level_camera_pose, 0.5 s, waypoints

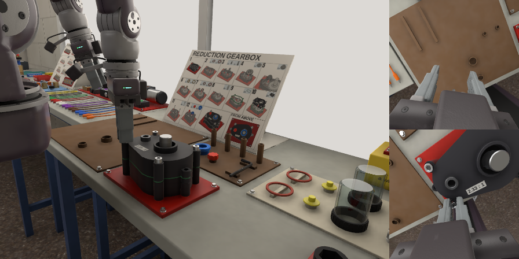R -141 189 548, 0 100 0, 41 0 -91, 12. L -286 121 829, 30 95 4, 12 1 -99, 57. Base. Camera 1168, 1 30 95, 100 -3 0
R465547387500600500541500409012 L429530457530595504512501401057 B500500500

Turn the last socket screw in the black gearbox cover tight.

R465547387500600500437500422000
